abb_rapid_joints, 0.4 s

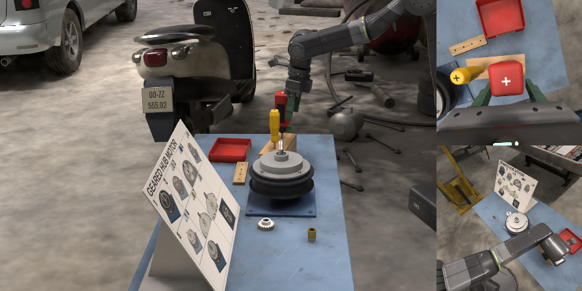R joints 34 29 79 -1 63 3, 459 -351 165, 12 -9 -99, -60 -80 0, 70. Torso joints 412. Base. Camera 1152 1338 806, -24 -89 -38, -96 27 -4
MoveAbsJ [34.0,28.9,78.8,-0.6,63.5,3.1], vmax, fine, tool0;
g_MoveTo 69.8;
Set_torso [411.7];
Set_base [0.0,0.0,0.0];

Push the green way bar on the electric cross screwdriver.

MoveAbsJ [33.4,21.6,98.1,-2.9,32.9,5.5], vmax, fine, tool0;
g_MoveTo 20.2;
Set_base [-0.2,0.1,0.0];
